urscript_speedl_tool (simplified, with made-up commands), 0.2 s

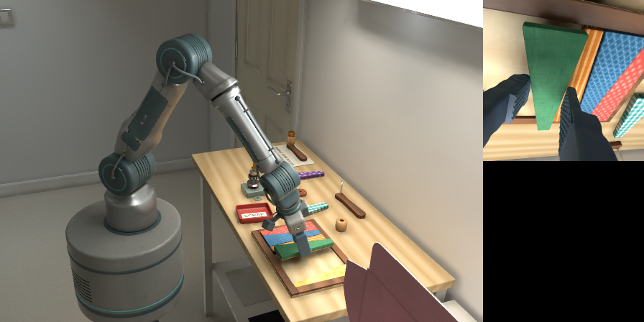R 172 788 1098, 28 91 30, -24 -23 94, 40. Base. Camera 844, 1 45 90, 100 -1 0

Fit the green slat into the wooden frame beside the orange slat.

speedl(in_tool([0.018, -0.009, 0.035, -0.02, 0.05, 0.01]), a=5)
rq_move(169)
set_base([0.000, 0.000, 0.00])
